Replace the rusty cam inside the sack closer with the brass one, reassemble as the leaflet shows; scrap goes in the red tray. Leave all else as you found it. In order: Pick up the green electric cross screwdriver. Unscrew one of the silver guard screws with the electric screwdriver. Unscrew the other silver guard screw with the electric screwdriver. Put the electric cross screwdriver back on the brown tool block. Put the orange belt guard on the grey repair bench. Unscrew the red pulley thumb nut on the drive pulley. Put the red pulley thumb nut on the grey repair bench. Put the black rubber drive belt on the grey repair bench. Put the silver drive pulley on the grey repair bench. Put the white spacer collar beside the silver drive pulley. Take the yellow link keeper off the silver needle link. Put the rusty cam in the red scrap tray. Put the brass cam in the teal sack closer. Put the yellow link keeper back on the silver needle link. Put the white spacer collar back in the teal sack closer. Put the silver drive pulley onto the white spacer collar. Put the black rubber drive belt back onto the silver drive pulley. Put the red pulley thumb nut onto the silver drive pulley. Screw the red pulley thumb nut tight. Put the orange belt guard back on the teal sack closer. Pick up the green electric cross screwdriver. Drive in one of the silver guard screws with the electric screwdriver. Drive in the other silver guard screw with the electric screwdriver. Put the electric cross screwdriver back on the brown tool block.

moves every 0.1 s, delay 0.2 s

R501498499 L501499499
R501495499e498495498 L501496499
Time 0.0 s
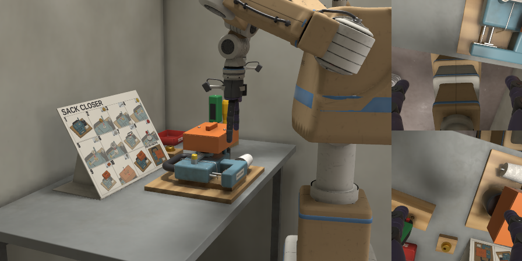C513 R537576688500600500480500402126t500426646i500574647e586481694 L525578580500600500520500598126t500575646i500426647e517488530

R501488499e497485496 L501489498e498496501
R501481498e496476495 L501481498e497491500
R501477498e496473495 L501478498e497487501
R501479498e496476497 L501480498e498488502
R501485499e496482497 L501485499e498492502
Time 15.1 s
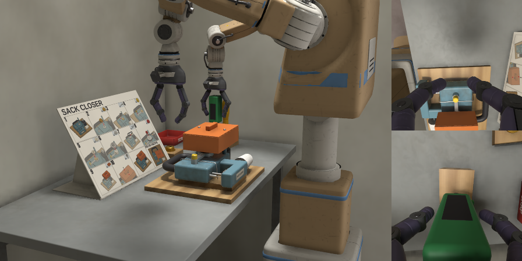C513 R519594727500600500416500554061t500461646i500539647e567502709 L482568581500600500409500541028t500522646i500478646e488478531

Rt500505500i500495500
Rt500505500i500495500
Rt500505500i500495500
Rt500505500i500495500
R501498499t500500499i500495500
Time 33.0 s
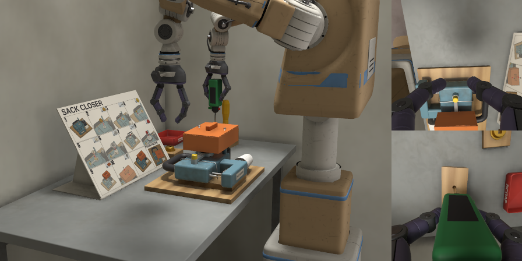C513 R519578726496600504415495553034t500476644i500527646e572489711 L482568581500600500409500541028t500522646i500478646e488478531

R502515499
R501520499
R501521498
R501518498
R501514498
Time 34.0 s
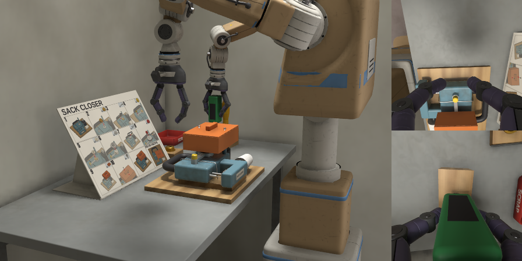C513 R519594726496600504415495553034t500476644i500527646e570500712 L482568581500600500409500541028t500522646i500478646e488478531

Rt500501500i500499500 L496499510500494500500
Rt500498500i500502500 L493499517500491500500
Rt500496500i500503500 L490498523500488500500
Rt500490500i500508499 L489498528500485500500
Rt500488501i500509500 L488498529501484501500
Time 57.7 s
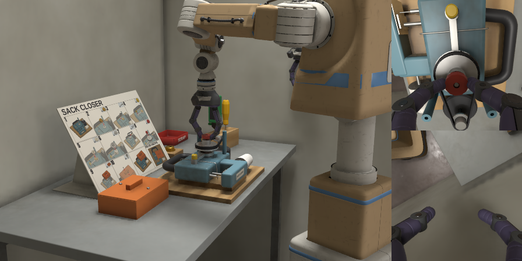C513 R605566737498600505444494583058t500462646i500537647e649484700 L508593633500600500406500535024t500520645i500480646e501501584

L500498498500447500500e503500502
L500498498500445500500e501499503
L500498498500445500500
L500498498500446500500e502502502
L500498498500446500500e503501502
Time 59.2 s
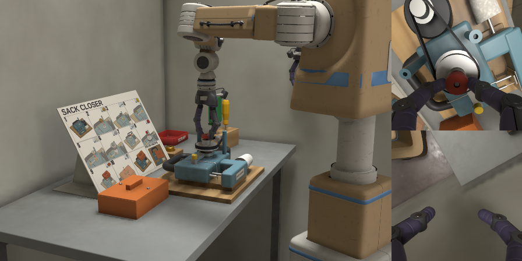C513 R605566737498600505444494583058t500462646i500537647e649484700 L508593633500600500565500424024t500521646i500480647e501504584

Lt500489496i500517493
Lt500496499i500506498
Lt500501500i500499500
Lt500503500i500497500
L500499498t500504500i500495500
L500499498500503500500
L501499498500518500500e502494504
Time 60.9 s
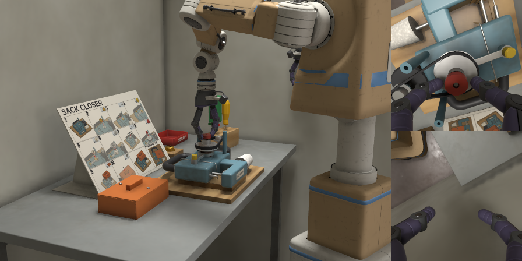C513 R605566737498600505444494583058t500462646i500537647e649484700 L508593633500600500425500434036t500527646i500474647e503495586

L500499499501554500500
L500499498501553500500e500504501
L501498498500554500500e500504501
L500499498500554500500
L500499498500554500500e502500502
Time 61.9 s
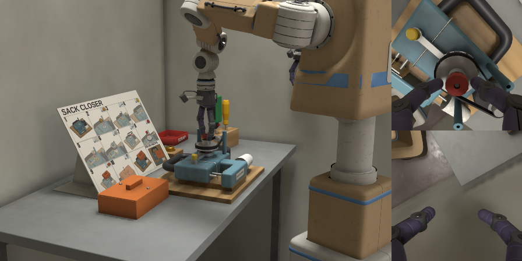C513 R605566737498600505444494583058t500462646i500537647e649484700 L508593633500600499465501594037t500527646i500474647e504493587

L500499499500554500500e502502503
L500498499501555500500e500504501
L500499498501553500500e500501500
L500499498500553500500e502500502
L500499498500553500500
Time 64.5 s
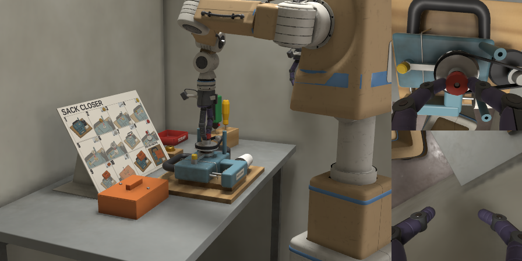C513 R605566737498600505444494583058t500462646i500537647e649484700 L508593633500600500521500598024t500521646i500480647e501499585

L500498498500445500500
L500498498500445500500e502500502
L500498498500446500500e502497503
L500498498500447500500
L500498498500446500500e502499503
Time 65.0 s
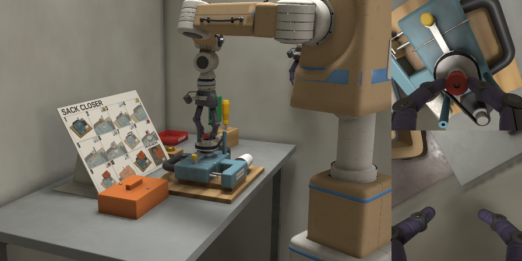C513 R605566737498600505444494583058t500462646i500537647e649484700 L508593633500600500428500569024t500521646i500480647e501501584

L500498498500446500500
L500498498500447500500e503500502
L500498498500447499500e502498502
L500498498500445500500e502499503
L500498498500446500500e501500502
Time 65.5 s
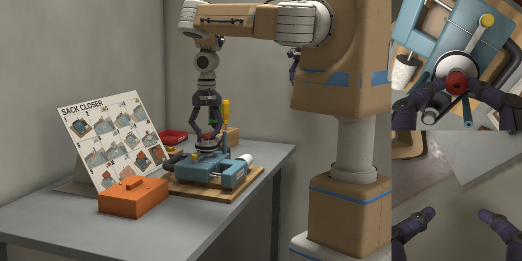C513 R605566737498600505444494583058t500462646i500537647e649484700 L508593633500600500401500487024t500520646i500480647e501501584

L500498498500446500500e501502502
L500498498500446500500e501502502
L500498498500446500500e502498503
L500498498500446500500
L500498498500446500500e500500502
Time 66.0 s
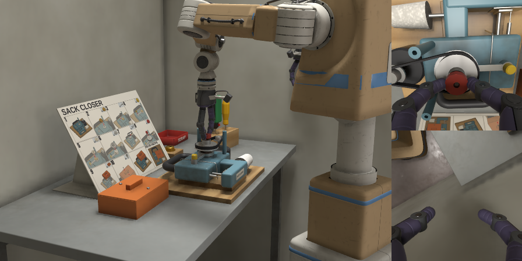C513 R605566737498600505444494583058t500462646i500537647e649484700 L508593633500600500459500409024t500520646i500480647e501501584

L500498498501450500500
L500498498500458500500e500503502
L499498498500475500500
L500498498500491500500
hold
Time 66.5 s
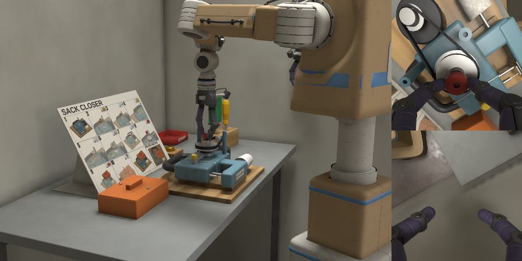C513 R605566737498600505444494583058t500462646i500537647e649484700 L508593633500600500557500418024t500520646i500480647e501502584

hold
Lt500492498i500512496
Lt500500501i500501500
Lt500502500i500498500
Lt500504499i500496500
Lt500505499i500495499
L500499498500503500500
L500499498500518500500t500502500
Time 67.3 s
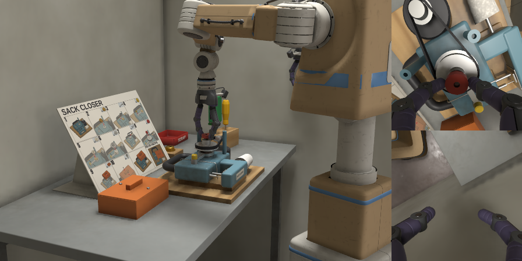C513 R605566737498600505444494583058t500462646i500537647e649484700 L508593633500600500563500422030t500523646i500477647e501502584

L500499498501534500500i500499500
L501499499501546500500
L501499498500552500500e504489504
L500498498500553500500
L500498498500554500500
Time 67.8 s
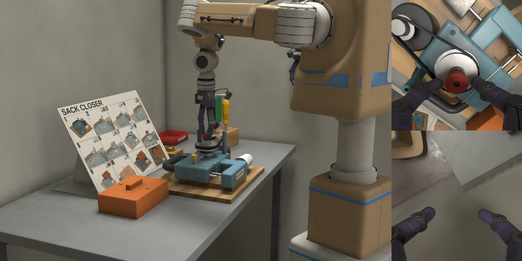C513 R605566737498600505444494583058t500462646i500537647e649484700 L508593633500600500523500403037t500527646i500474646e501500584

L501499498500555500500
L500499498500554500500e507490506
L500498498500555500500e505492504
L500498498500554500500e502500502
L500499498500554500500
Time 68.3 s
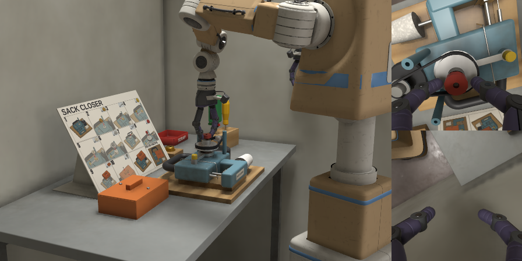C513 R605566737498600505444494583058t500462646i500537647e649484700 L508593633500600500430500429037t500527646i500474646e503494586

L500499498500554500500e501503502
L501499499500554500500
L501499498500554500500e502500502
L500498498501554500500e500504501
L500499498500554500500
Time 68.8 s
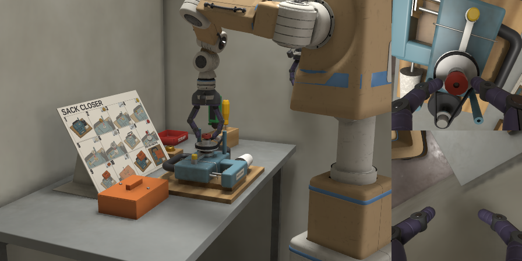C513 R605566737498600505444494583058t500462646i500537647e649484700 L508593633500600500402500522037t500527646i500474646e504493587

L500499498500555500500e502500502
L500499499501554500500e501502501
L500499498500555500500e501501501
L500498498500554500500e501503502
L500498498500554500500e500503501
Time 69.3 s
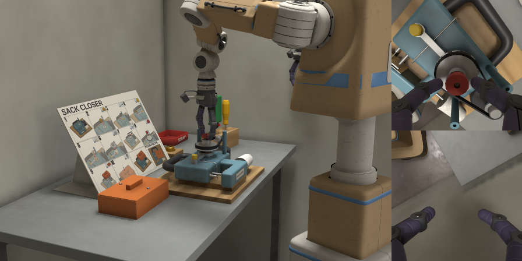C513 R605566737498600505444494583058t500462646i500537647e649484700 L508593633500600500466500594037t500527646i500474646e504493586

L500499498501554500500
L500500498501555500500e502500502
L501499498500555500500e501504502
L500498499500554500500e501503502
L500498498500553500500e501500501
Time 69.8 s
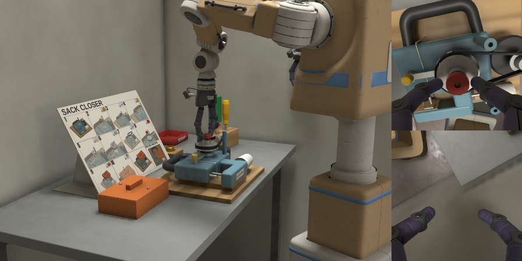C513 R605566737498600505444494583058t500462646i500537647e649484700 L508593633500600500554500584037t500527646i500474646e504492586

L500499498500549500500
L500499498500543500500
L500498499501526500500
hold
L500499498500501500500
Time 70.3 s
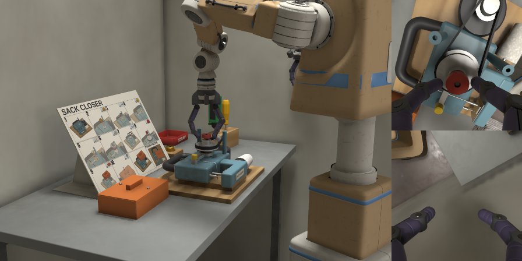C513 R605566737498600505444494583058t500462646i500537647e649484700 L508593633500600500600500496037t500527646i500474646e505491587

hold
Lt500495500i500505500
hold
Lt500495500
Lt500495500i500505500
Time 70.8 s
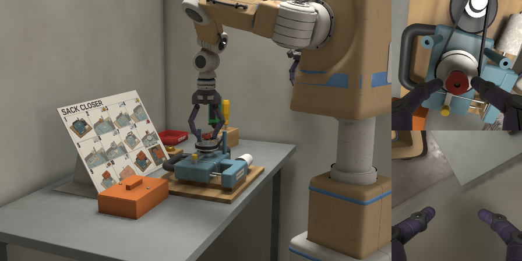C513 R605566737498600505444494583058t500462646i500537647e649484700 L508593633500600500599500488035t500526646i500474646e505491587

L500499498500497500500t500501500
L500499498500482500500t500498499i500503499
L500499498500465500500t500491497i500511496
L500499498500454500500t500485495i500519493
L500498498500449500500t500484494i500521491
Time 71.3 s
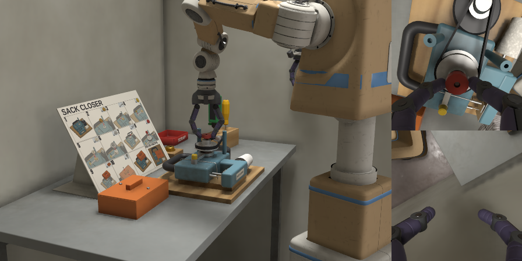C513 R605566737498600505444494583058t500462646i500537647e649484700 L508593633500600500600500500028t500523646i500479647e505491587

L500499498500447500500t500484494i500522491
L500499498500445500500
L500498498500446500500i500521492
L500498498500445501500
L500498498500445501500
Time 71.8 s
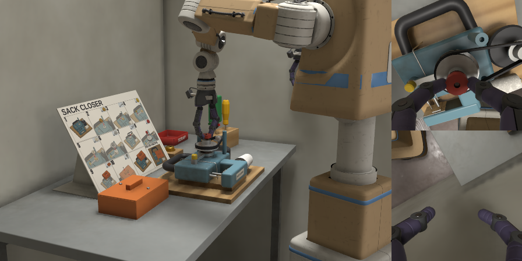C513 R605566737498600505444494583058t500462646i500537647e649484700 L508593633500600500559500580025t500521646i500480646e502497585

L500498498500445500500e502505501
L500498498500446500500
L500498498500445500500e503500502
L500498498500445500500e502497503
L500498498500446500500
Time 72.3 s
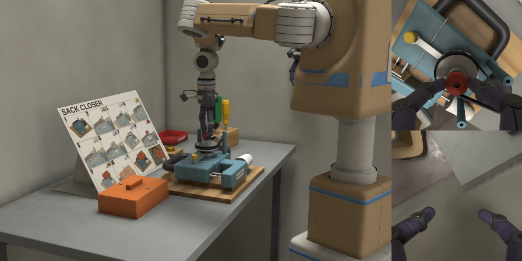C513 R605566737498600505444494583058t500462646i500537647e649484700 L508593633500600500463500593025t500521646i500480646e501501584

L500499498500446500500e502499503
L500498498500446500500
L500498498500447500500e501500502
L500498498500446500500e501500502
L500498498500445500500e501501502
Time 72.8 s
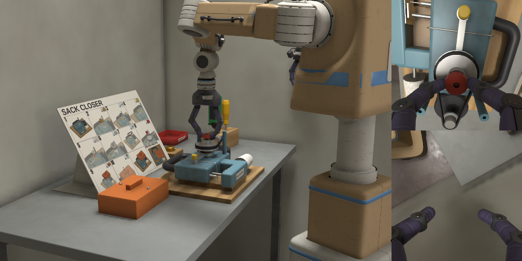C513 R605566737498600505444494583058t500462646i500537647e649484700 L508593633500600500401500516025t500520646i500480646e501501585

L500498498500445500500e501500502
L500498498500446500500e501500502
L500498498500446500500e501500502
L500498498500445500500e501500502
L500498498500445500500e501501502
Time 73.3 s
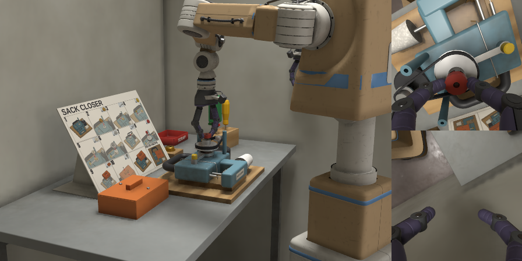C513 R605566737498600505444494583058t500462646i500537647e649484700 L508593633500600500434500425025t500520646i500480646e501501584

L500498498500445500500e501500502
L500498498500446500500e500502502
L500498498500449500500
L500498498500457500500
L500498498500475500500
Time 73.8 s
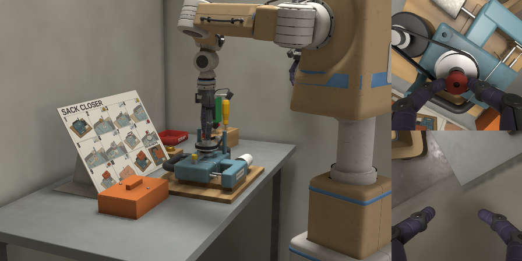C513 R605566737498600505444494583058t500462646i500537647e649484700 L508593633500600500519500402025t500520646i500480646e501501584

hold
hold
hold
Lt500492497i500512496
Lt500501500i500501500
Lt500502500i500498500
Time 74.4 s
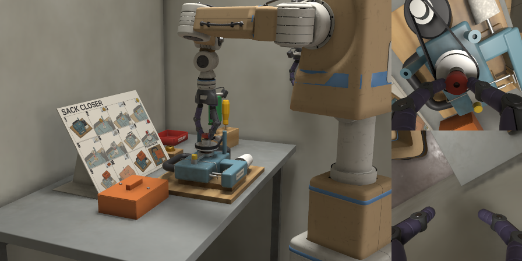C513 R605566737498600505444494583058t500462646i500537647e649484700 L508593633500600500564500423025t500520646i500480646e501504584

L500499498500499500500t500504500i500496500
L500499498
L500499498500503500500
L501499498501519500500i500498500e502495501
L501499498501535500500t500501500
L500498498500546500500
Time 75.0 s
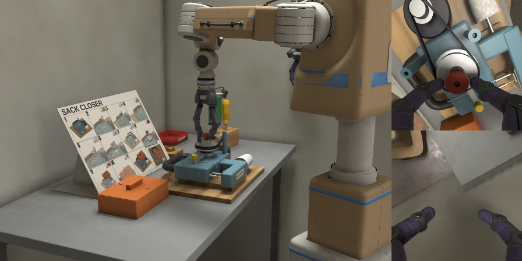C513 R605566737498600505444494583058t500462646i500537647e649484700 L508593633500600500561500420034t500526646i500476647e501504584

L501499498500551500500
L500498499500554500500e504488504
L501498498500553500500
L500498498500554500500
L500499498500554500500
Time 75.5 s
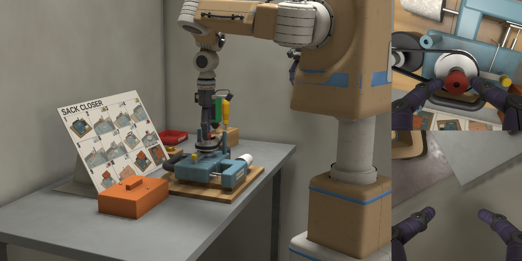C513 R605566737498600505444494583058t500462646i500537647e649484700 L508592633500600500475500403036t500526646i500474647e502498585

L500499498500553500500e507488505
L501498498500553500500e505493504
L500498498500554500500
L500499498500554500500e501502502
L500499498500554500500e500504501
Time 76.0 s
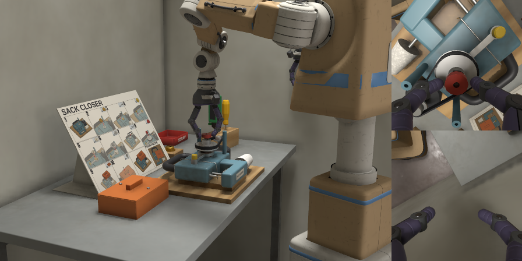C513 R605566737498600505444494583058t500462646i500537647e649484700 L508592633500600500405500470036t500526646i500474647e504493586

L500499498500553500500
L500499498500553500500e502500502
L501498499500554500500e500504501
L500499498500555500500
L500499498501553500500e501500501
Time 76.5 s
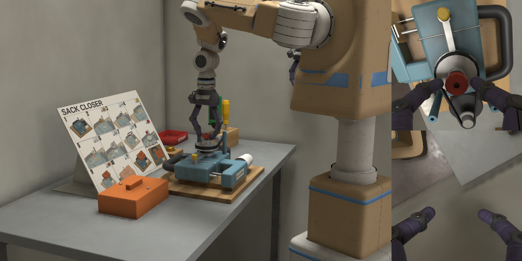C513 R605566737498600505444494583058t500462646i500537647e649484700 L508592633500600500424500565036t500526646i500474647e504492586

L501499499501554500500e500504501
L500499498500553500500
L500499498500553500500e502500502
L500498498500554500500e501504502
L500499498500554500500
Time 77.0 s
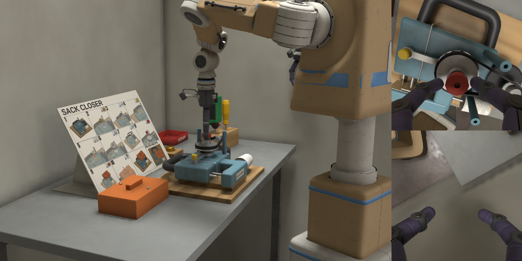C513 R605566737498600505444494583058t500462646i500537647e649484700 L508592633500600500514500599036t500526646i500474647e504492586

L500499498501554500500e501503502
L501499498500554500500e500504501
L500499498500553500500
L500499498500550500500
L500498498500542500500
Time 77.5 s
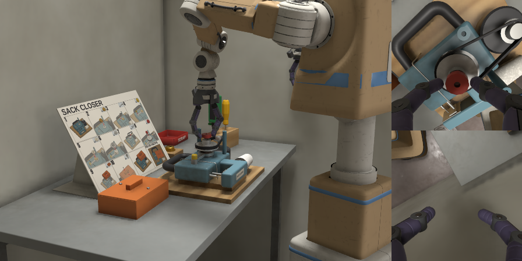C513 R605566737498600505444494583058t500462646i500537647e649484700 L508593633500600500591500541036t500526646i500474647e504493586

L500498498500526500500
hold
hold
hold
Lt500496500i500505500
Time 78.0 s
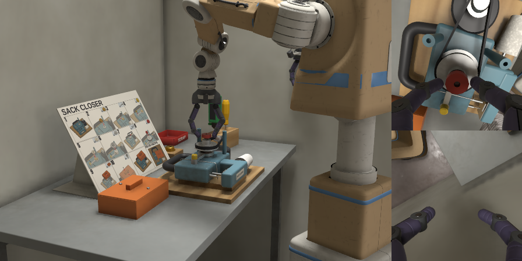C513 R605566737498600505444494583058t500462646i500537647e649484700 L508592633500600499600500491036t500526646i500474647e506490587

hold
Lt500496500i500505500
L500499499501497500500t500496500i500505500
L500499499501483500500t500498500i500504499
L500499498500466500500t500492498i500512496
L500499498500453500500t500487495i500520492
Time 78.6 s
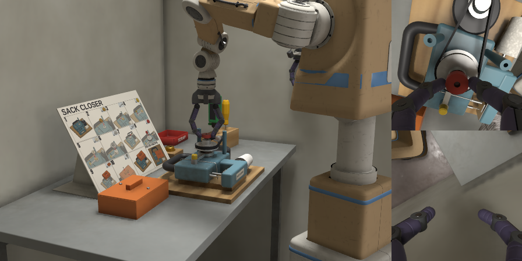C513 R605566737498600505444494583058t500462646i500537647e649484700 L508592633500600500600500496028t500523646i500479647e506490587

L500499498500448500500t500485494i500522491
L500499499500446500500t500484494i500523491
L500498498500445500500
L500498498500446500500
L500498499500446500500
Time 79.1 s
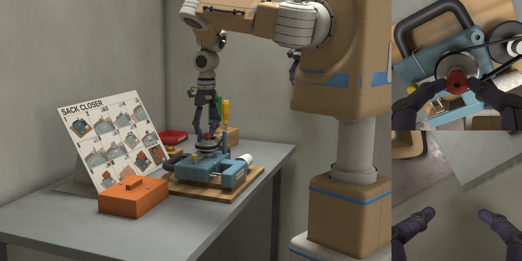C513 R605566737498600505444494583058t500462646i500537647e649484700 L508592633500600500565500576025t500521646i500480646e503495586

L500498498500446500500
L499498498500445500500e499508500
L499498498500447500500
L500499498500446501500e502499503
L499498498500447500500
